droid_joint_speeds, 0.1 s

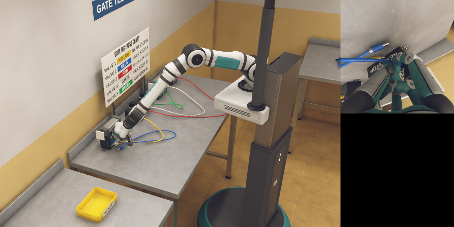R joints -54 65 74 115 -26 -83, 578 547 912, 59 13 -80, 78 18 60, 25, tips 0 25 106, 9 -16 144, -16 -19 78, 5 -10 124, -10 -17 144. Torso joints 812. Base. Camera -713 1765 2131, 51 -69 -52, -80 -60 0

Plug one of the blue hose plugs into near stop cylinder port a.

[0.00, -0.02, 0.05, -0.05, 0.01, 0.06, 0.80, 0.000, 0.000, 0.000, 0.000, 0.000, 0.000, 0.000, 0.000, 0.000, 0.000, 0.000, 0.000, 0.000, 0.000, 0.000, 0.000, 0.000, 0.000, 0.00]
